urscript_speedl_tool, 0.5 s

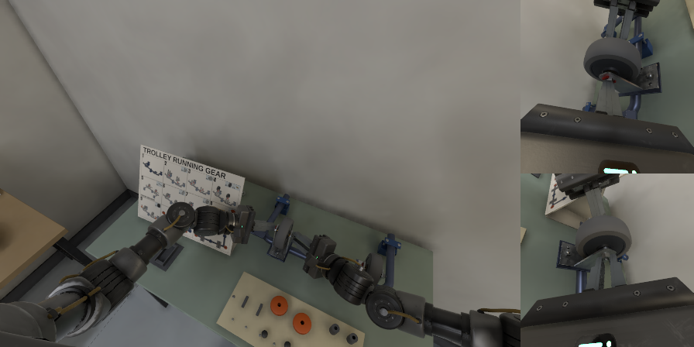R 115 681 363, -54 35 77, 28 -79 55, 12. L 34 681 405, 92 37 14, -26 82 -51, 0. Base. Camera 817, 0 73 69, 100 0 0

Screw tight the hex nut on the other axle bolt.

speedl(in_tool([0.000, -0.001, -0.002, 0.99, 0.00, 1.42]), a=5) # right
rq_move(255) # right
speedl(in_tool([0.000, 0.000, 0.000, 0.00, 0.00, 0.00]), a=5) # left
rq_move(255) # left
set_base([0.000, 0.000, 0.000])
